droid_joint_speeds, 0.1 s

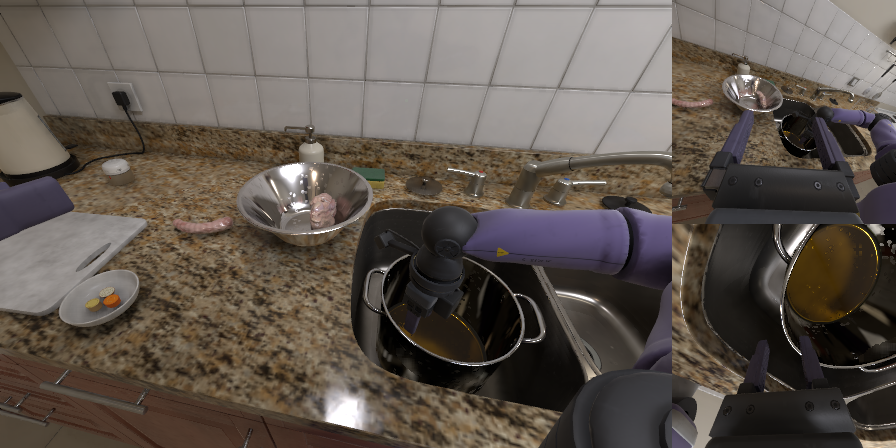R joints 86 93 -97 126 -100 76 24, 250 -304 925, 2 0 -100, 17 -99 0, 35. L joints 62 52 -23 142 76 -50 -138, 310 28 1234, 50 -86 -7, -82 -50 26, 68. Torso joints 381. Head -34 38. Camera 111 -49 1316, 65 -44 -62, -56 -83 0

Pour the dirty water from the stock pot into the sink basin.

[-0.20, -0.15, -0.15, -0.18, -0.13, -0.26, 0.02, 0.48, 0.00, 0.00, 0.00, 0.01, 0.00, 0.00, 0.01, 0.00, 0.000, 0.00, 0.00]
